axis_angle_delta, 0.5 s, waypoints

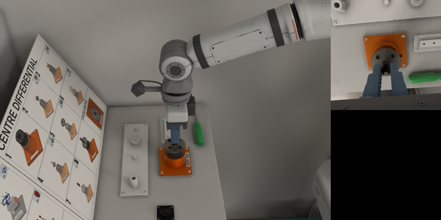R 581 -34 97, 2 0 -100, 3 -100 0, 14. Base. Camera 595 675 794, 1 -76 -65, -100 0 -2

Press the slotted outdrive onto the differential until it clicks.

position: 0.0 0.0 -0.6; rotation: 0.07 1.00 0.00 0.9; gripper: 0.0
base: 0.0 0.0 0.0
